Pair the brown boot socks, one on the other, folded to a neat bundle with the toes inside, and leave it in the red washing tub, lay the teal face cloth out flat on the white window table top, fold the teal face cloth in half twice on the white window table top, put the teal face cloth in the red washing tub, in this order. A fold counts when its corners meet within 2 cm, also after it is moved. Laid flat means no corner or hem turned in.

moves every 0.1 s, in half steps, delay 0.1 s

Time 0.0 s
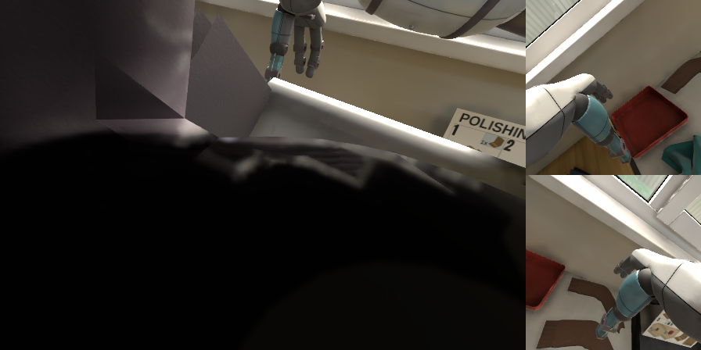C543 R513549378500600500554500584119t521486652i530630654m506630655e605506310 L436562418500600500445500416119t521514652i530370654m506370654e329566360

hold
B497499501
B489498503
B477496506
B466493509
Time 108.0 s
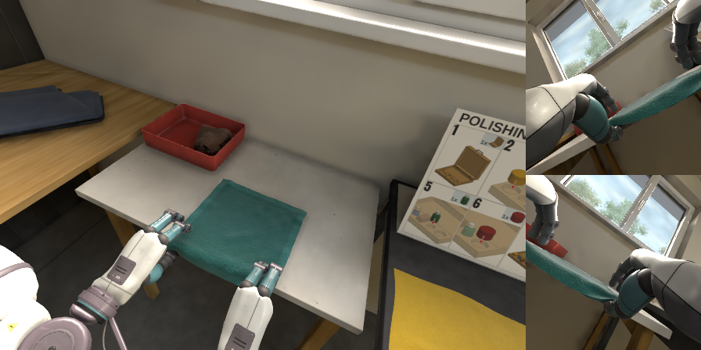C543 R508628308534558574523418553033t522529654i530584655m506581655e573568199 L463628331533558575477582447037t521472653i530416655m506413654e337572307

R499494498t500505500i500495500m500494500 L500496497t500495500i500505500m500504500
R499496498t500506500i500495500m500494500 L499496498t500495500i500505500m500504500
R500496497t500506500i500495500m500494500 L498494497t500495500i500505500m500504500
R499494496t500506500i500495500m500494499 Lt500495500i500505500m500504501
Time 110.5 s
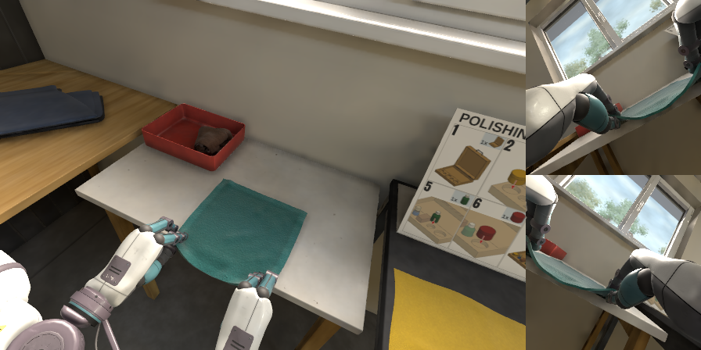C543 R508625307533558574524419553000t523547654i532565656m507560654e574567198 L462624329533559574476581446000t522454655i531435656m506440653e335571307

R505452514471500512500 L508450514474500512500e489458529
R507450519468500514500 L510448520470500513500e492454532
R510454523468500514500 L513454523468500514500e497456532
R514460527468500514500 L514460527468500514500e501456534
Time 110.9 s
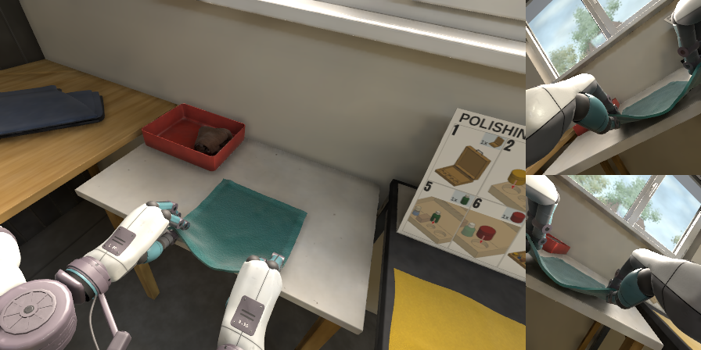C543 R509616309528574562530433567000t523547654i532565655m507560654e579558199 L463615331527574562470568433000t522454655i531435656m506440653e333563312

R513464530467500516500 L513462530468500514500
R514468532467500516500 L514466532465500514500
R516470533468500514500e519452531 L517470535465500514500
R517476535468500514500e515450536 L517476538468500514500
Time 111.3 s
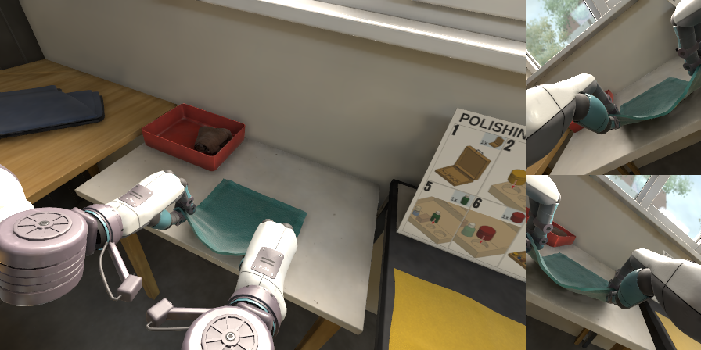C543 R511609315519589542536454581000t523547654i532565655m507560654e584548204 L466608337519589542464546419000t522454655i531435656m506440653e334554319

R518480537467500516500 L518480539468500514500
R521484540467500516500 L519484541467500513500e527456535
R520490543467500516500 L520490543465500514500
R521494544468500514500 L521494547467500516500
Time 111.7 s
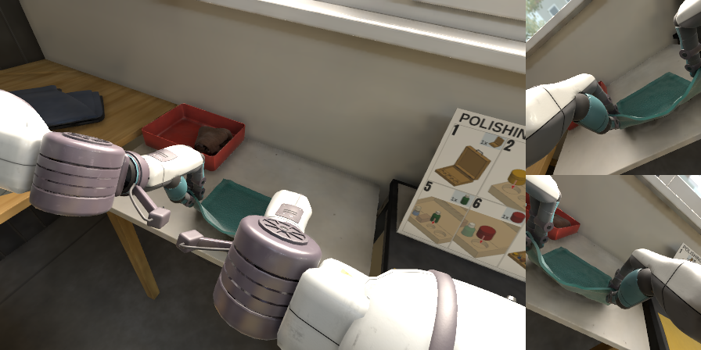C543 R514605322509598520540479589000t523547654i532565655m507560654e587539211 L470604344509598520460521411000t522454655i531435656m506440653e339545327

R521496547468500514500e497466548 L521496550468500514500
R524504547467500516500 L522504551468500514500
R525512552467500516500 L523512553467500513500
R526526553468500514500 L526524553467500513500e556488520
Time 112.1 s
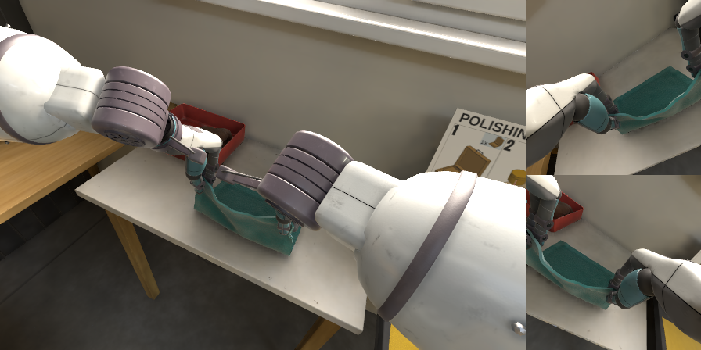C543 R519604331498600495541505591000t523547654i532565655m507560654e586532222 L474604353497600496459495409000t522454655i531435656m506440653e348539333

R524534554470500513500 L526532556470500513500e562492518
R522530548476500511500 L524530550476500511500e557498514
R517524535482500509500 L515526536482500506500e545502509
R511514517491500505500 L509514521491500505500
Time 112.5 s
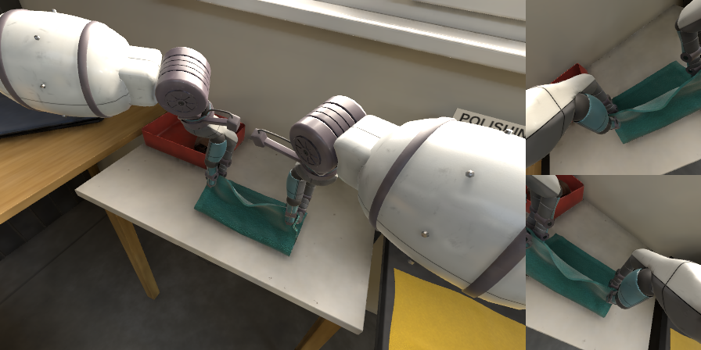C543 R524610341488596473539529587000t523547654i532565655m507560654e581532234 L479610364488596473461470413000t522454655i531435656m506440653e361538336

hold
hold
hold
hold
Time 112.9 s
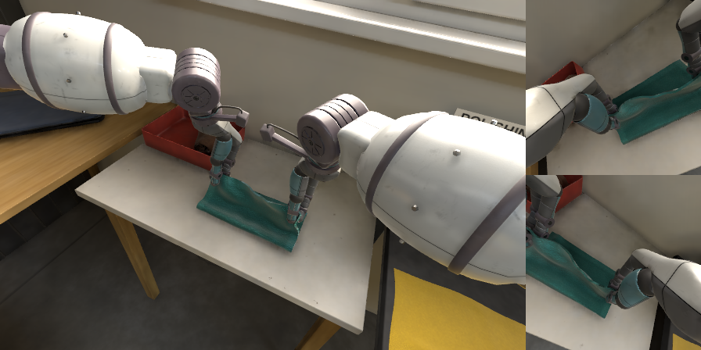C543 R525612343486594469538534586000t523547654i532565655m507560654e579532237 L480611366486594469461466414000t522454655i531435656m506440653e364538337

hold
hold
hold
hold
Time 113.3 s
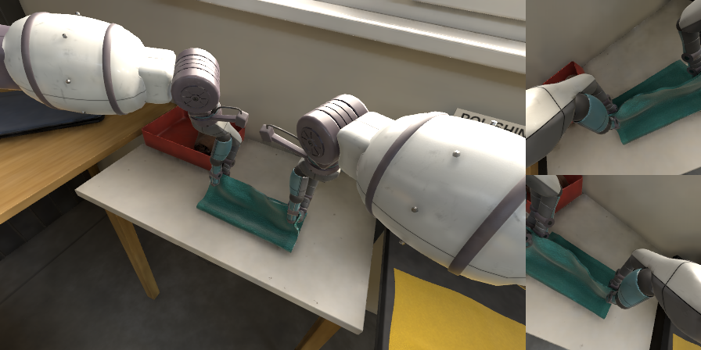C543 R525612343486594469538534586000t523547654i532565655m507560654e579532236 L480611366486594469461466414000t522454655i531435656m506440653e364538337

hold
hold
hold
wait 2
R505512514 L503512510
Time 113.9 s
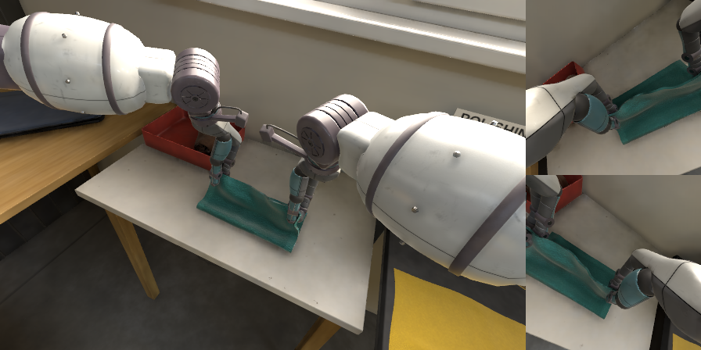C543 R525612343486594470538533586000t523547654i532565655m507560654e579532236 L480611366486594469461466414000t522454655i531435656m506440653e364538337

R511526524497502500500 L509526521
R514538532 L512538529
R517538535 L515540529499498498500
R516532531 L511534524
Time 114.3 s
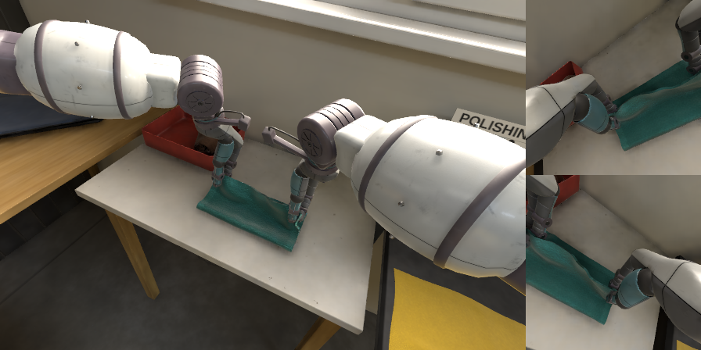C543 R527616347486594468539535585000t523547654i532565655m507560654e577534240 L481616370486594469461466414000t522454655i531435656m506440653e367540336

R512522521 L508524517
R506510511 L505510509
R500504503
L500500500
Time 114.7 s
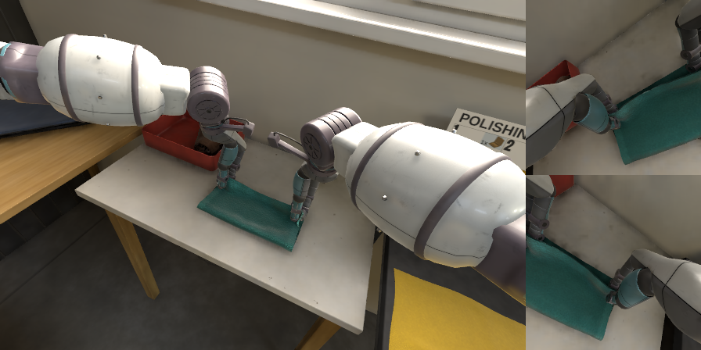C543 R529622352486594468539535585000t523547654i532565655m507560654e574537243 L483622374486594468462465414000t522454655i531435656m506440653e370542336

hold
hold
Lm500506497
Rt501524490i498487494m499497497 Lt502474489i498515493m500500498
Rt499505497i498502498m498510500 Lt501494496i499497499m500489501
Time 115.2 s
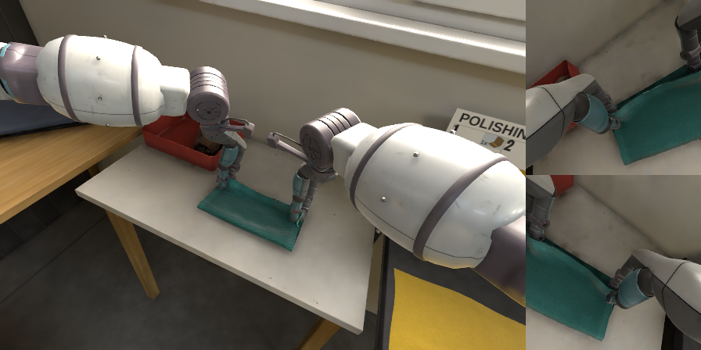C543 R529622353486594469539534585000t523547654i532565655m507560654e574537243 L484622374487594469462466414000t522454655i531435656m506440653e370542336

Rt498491499i498513499m499516500 Lt500508499i499488499m500486501
Rt499488499i499514499m500518501 Lt500511499i499484500m500483502
Rt500487501i499512500m500513501 Lt500512500i499487499
Rt500494500i500504500m500505500 Lt500505501i500496500m500495501
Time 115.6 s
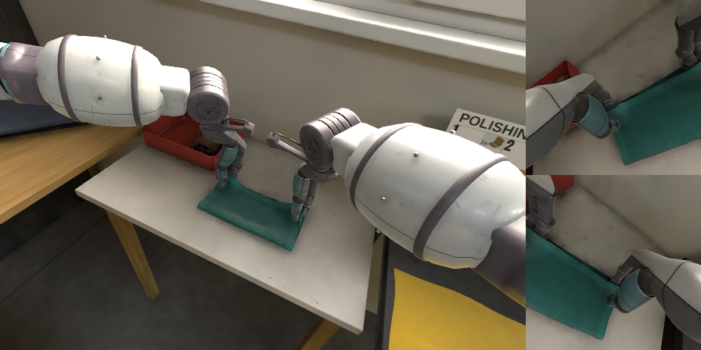C543 R529622352486594469539534585014t521542653i530576654m506575654e574537243 L483622374487594469462466414013t521459653i530424655m506426654e370542336

Rt500499500 Lt500501501
Ri500498500m500499500 Li500502500
hold
Rm500499500
Rm500499500
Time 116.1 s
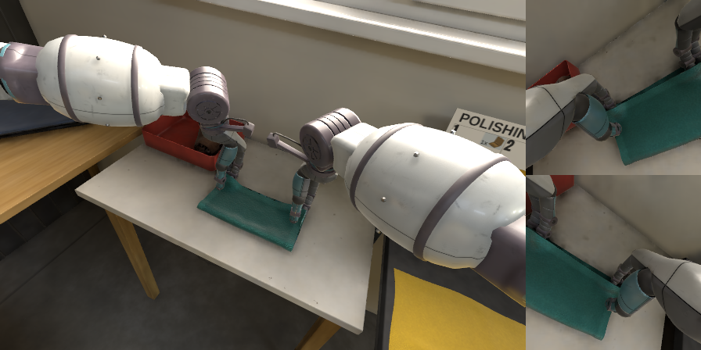C543 R529622352486594469539534585022t521536653i530579654m506579654e574537243 L483622374487594469462466414023t521464654i530421654m506421655e370542336

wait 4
R507488512508500497500t500496500i500505500m500505500e504488502 L505486514506500498500t500503500i500497500m500497500
R512470526515498493500t500492500i500508500m500508500 L512470526516502495500t500506500i500494500m500494500
R513444523523498490500t500490500i500511500m500510500 L512446526524502492500t500509499i500491500m500491500
R509430505529498488500t500489500i500511500m500511500 L504432512529502488500t500510499i500489500m500489500e465474507
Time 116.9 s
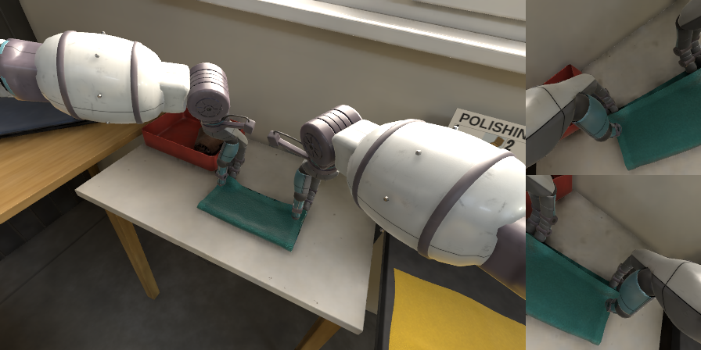C543 R531619356488596474539529587030t521533653i530583654m506584654e575535243 L485618377488596474461471413028t521467654i530418654m506418655e370541336

R507426467527492489500t500489500i500511500m500511500 L493426485526508488500t500511500i500489500m500489500
R503434429521488491500t500491500i500508500m500509500e552472414 L481434459520512490500t500509500i500492500m500492500
R503446412518486494500t500494500i500505500e551472405 L477446447514514492500
R502454415514486495500e544474410 L478456452512514493500i500498500
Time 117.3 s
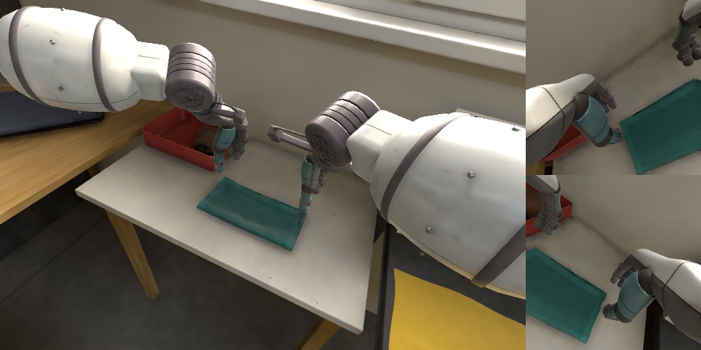C543 R533604350497600492536509593057t521520653i530597654m506597654e583530230 L484604376496600492455491411054t521479653i530405654m506404655e360536337

R501468433509488498500 L483470462509512495500
R500478457504492499500 L489480476505508496500
R501488479 L495490491
hold
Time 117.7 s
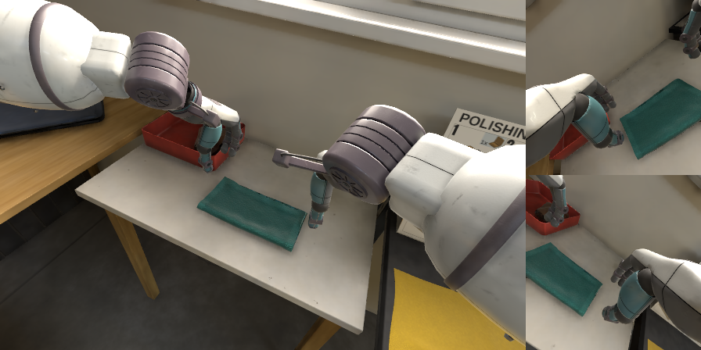C543 R533596336501600501528499596062t521517653i530599654m506599654e590526214 L480596368500600501447501415058t521481653i530403654m506403655e350534335

L500502500
hold
R500500500
hold
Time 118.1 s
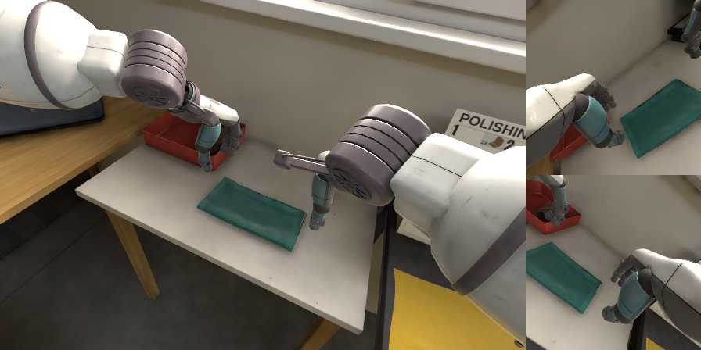C543 R533596335500600500528500596062t521517653i530599654m506599654e590525214 L480596367500600500447500415058t521481653i530403654m506403655e350534335

R499502488504500499500 L509506495500498500500
R497502467509500498500 L524518489500494500500
R498504438516500495500 L546532477500488500500e554524504
R495504415525500493500 L566542467500484500500e576534504
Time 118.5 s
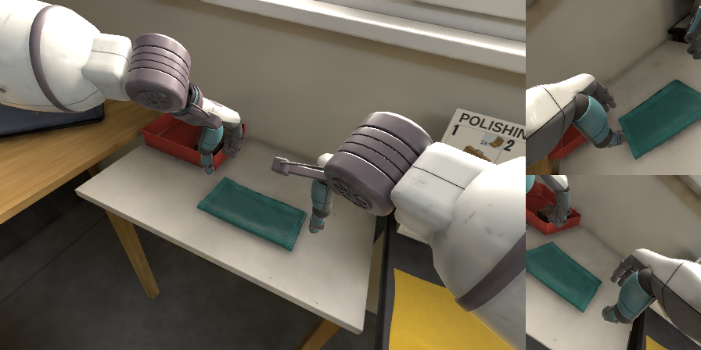C543 R533596332501600503528497596062t521517653i530599654m506599654e591526210 L482598366500600500449500414058t521481653i530403654m506403655e353536335

R493506399529500492500 L576548461500482500500e590544499
R488508393532498493500 L576556461501482502500e592548492
R481510396534498492500 L562554470501484502500e579542487
R470518402535500490500 L541556478500490500500e553536487
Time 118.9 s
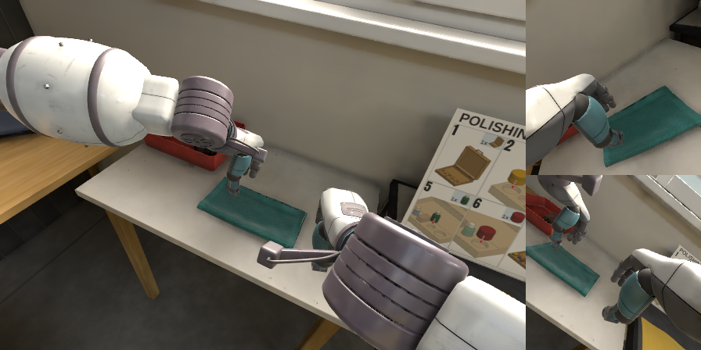C543 R532597313507597524527475593062t521517653i530599654m506599654e594528187 L497608359500600499460499408058t521481653i530403654m506403655e370544335

R461522414533500490500 L521552488502494499500e529530488
R459522428531500491500 L508546497e513524490
R464518444528500494500 L502536499
R474516457521498494500 L500528500
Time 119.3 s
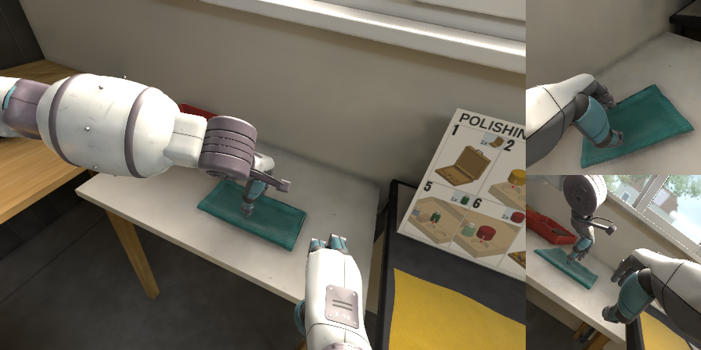C543 R525600296513588546524452584062t521517653i530599654m506599654e592532171 L503619356500600500465500406058t521481653i530403654m506403655e378551332

R485510474512500496500 L500514500
R494506489504500499500 L500506500
hold
L500502500
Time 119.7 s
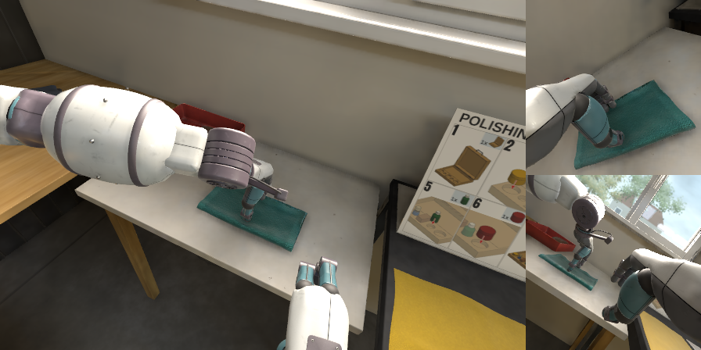C543 R521602290516582555523442579062t521517653i530599654m506599654e590536167 L503623356500600500465500406058t521481653i530403654m506403655e378553332

hold
hold
hold
L500502500
hold
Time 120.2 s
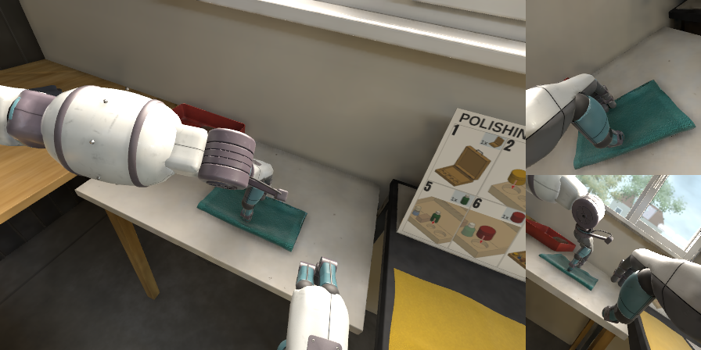C543 R521603290515582555523443579062t521517653i530599654m506599654e590536166 L503623356500600500465500406058t521481653i530403654m506403655e378553331

L500504500
L500504500
L500506500
hold
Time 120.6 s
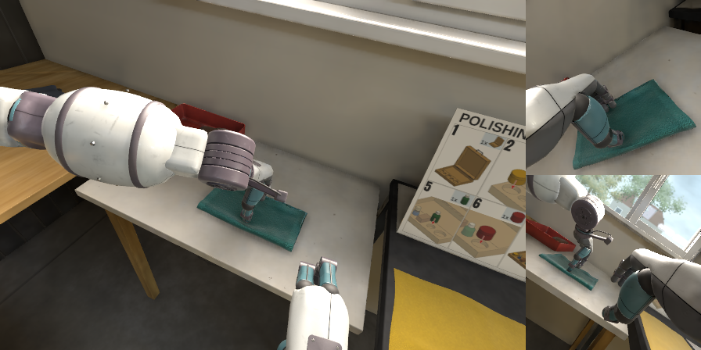C543 R521603290515582555523443579062t521517653i530599654m506599654e590536166 L503624356500600500465500406058t521481653i530403654m506403655e379553331

hold
Lt501500500m500499500
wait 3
L500504500
hold
hold
Lt500500501
hold
hold
L500502500498506501500
L500502497498516501500
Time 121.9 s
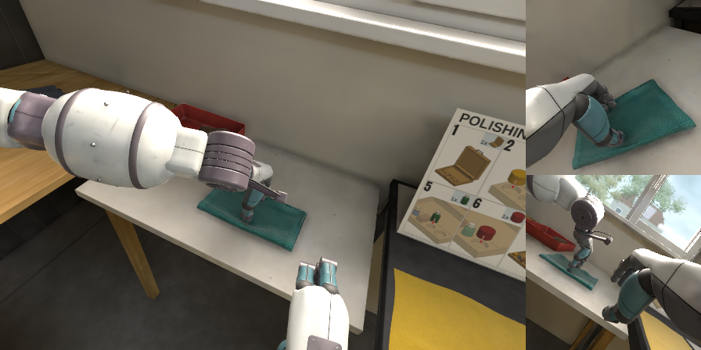C543 R521603290515582555523443579062t521517653i530599654m506599654e590536166 L503624356500600500465500406058t521481654i530403654m506403654e379554331

L501504494500526500500
L501504492500532500500
L500502490499534498500t500501499
L500502490499536498500
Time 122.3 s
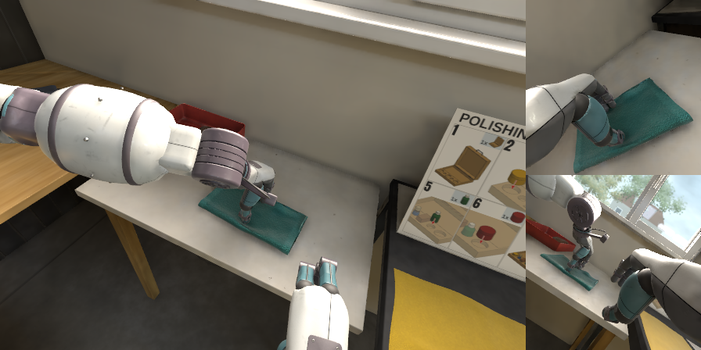C543 R521603290515582555523443579062t521517653i530599654m506599654e590536166 L504624355499600500450500413057t522481654i530402654m506403654e375552332

L500504490500536500500
L500502490498536501500i501501501
L500502490497536500500
L499504488497536500500
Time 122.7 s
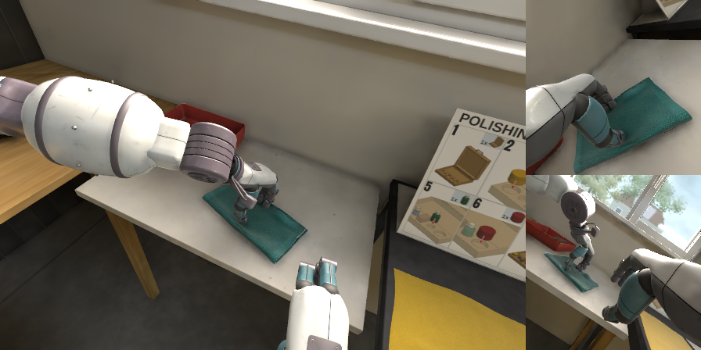C543 R521603290515582555523443579062t521517653i530599654m506599654e590536166 L504624353499600501429500429058t522481653i530402655m506403654e371548333

L499504488497536500500
L499502488497538500500t499501500
L499502488500538500500i500501499
L499504486500536500500
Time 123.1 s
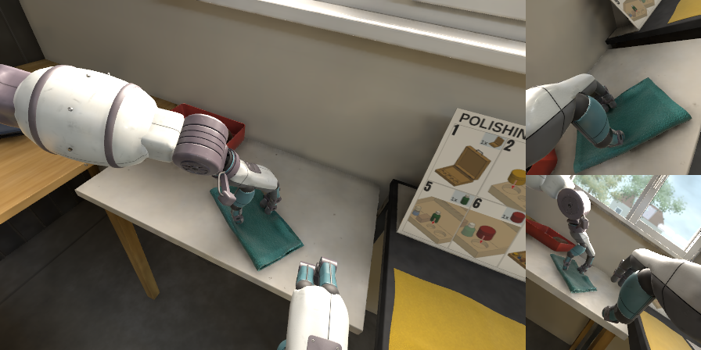C543 R521603290515582555523443579062t521517653i530599654m506599654e590536166 L504624350500600500413500450058t522481653i530403655m506403654e368544335

L499504486497536500500t500502501
L497502487497536500500
L497502487498536501500
L497504487498536501500t500501500m500499501
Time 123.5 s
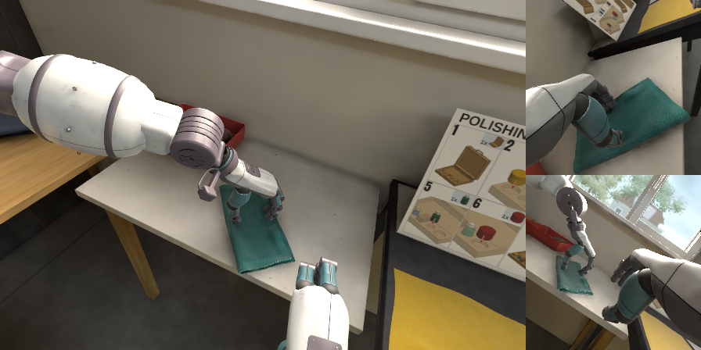C543 R521603290515582555523443579062t521517653i530599654m506599654e590536166 L503624347500600501403500475058t521482654i530404654m506403654e368538337

L499502486498536501500
L498504484498536501500i500499500
L498504484498536501500
L498502484498536501500
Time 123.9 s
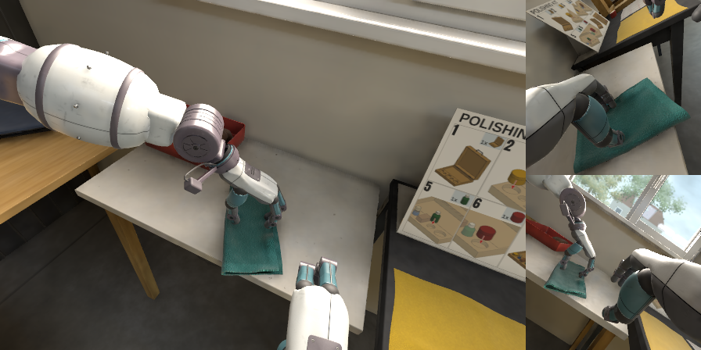C543 R521603290515582555523443579062t521517653i530599654m506599654e590536166 L503624344500600501400500501058t521482654i530403654m506403655e370534339

L497502482498536501500
L497504482498536501500t500500499
L498504484498532501500m500499500
L497504487498526501500
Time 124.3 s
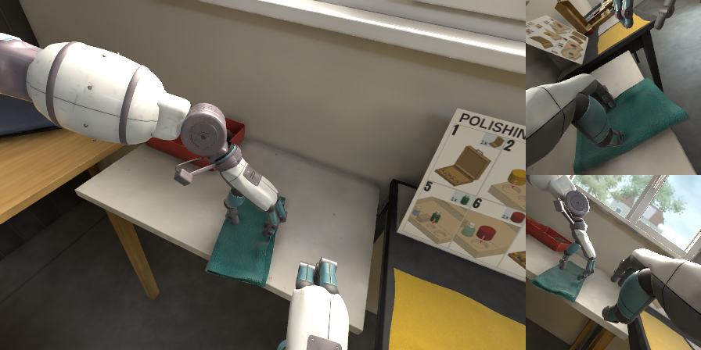C543 R521603290515582555523443579062t521517653i530599654m506599654e590536166 L502624341500600501404500527058t521482653i530403654m506403655e372534339

L498504491498518501500
L499502496t500500501
Li501500501
hold
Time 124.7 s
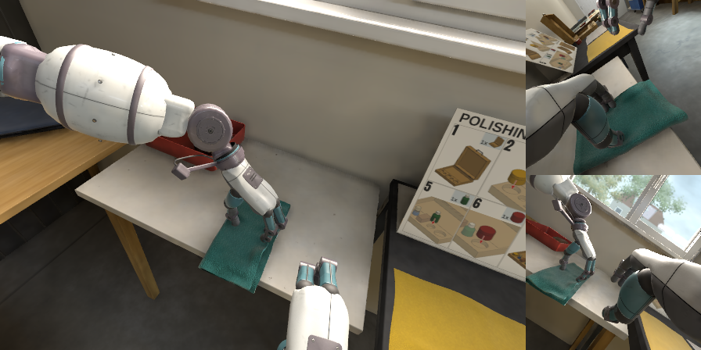C543 R521603290515582555523443579062t521517653i530599654m506599654e590536166 L502624339500600500408500539058t521482653i530403654m506403655e373536339

hold
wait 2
R498502501 L497482500
R494502502502500499500 L492458503500496500500i500500499
R479508506504504499500 L473438521500486500500
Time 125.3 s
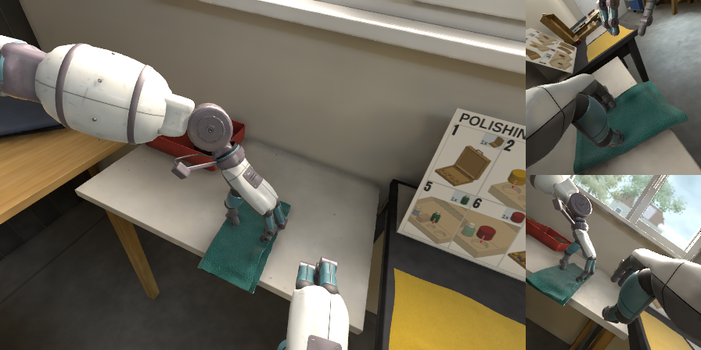C543 R521603290515582555523443579062t521517653i530599654m506599654e590536167 L502623339499600500408500539058t521481654i530403655m506402655e373535339

R463516508508506497500 L451436535500476500500e438450508
R450522514509506495500e477566546 L435446547500468500500m500501500e423450502
R444524516510508497500e469572549 L426458552500466500500e417460494
R444524516512508496500e462578549 L422466553500464500500e416466486
